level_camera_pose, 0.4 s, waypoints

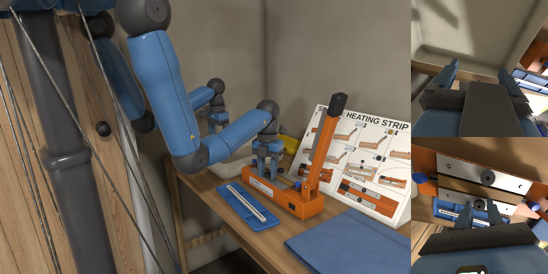R 178 476 907, -1 100 0, 81 0 -59, 34. L 25 434 1171, 0 100 0, 53 0 -85, 94. Base. Camera 1347, -3 34 94, 100 8 0
R545619477499600500581500441034 L506608543500600500553500415094 B500500500

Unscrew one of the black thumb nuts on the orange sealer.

R545619477499600500581500441015
